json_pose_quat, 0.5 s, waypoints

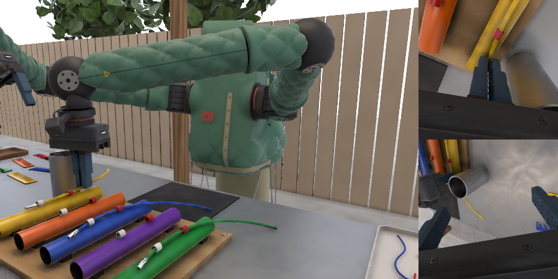R 900 -135 1044, -1 47 -88, 18 -87 -47, 110. L 881 60 909, -3 -1 -100, 19 -98 0, 4. Camera 1313 587 1127, -86 -46 -20, -47 88 0
{"right": {"position": [0.900, -0.135, 1.044], "rotation": [0.243, -0.966, -0.088, -0.019], "gripper": 0.110}, "left": {"position": [0.881, 0.060, 0.909], "rotation": [0.003, 0.995, 0.095, -0.014], "gripper": 0.004}}

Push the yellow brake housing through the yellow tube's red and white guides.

{"right": {"rotation": [0.236, -0.968, -0.087, -0.020]}, "left": {"position": [0.895, 0.063, 0.909], "rotation": [0.001, 0.997, 0.071, -0.006], "gripper": 0.000}}
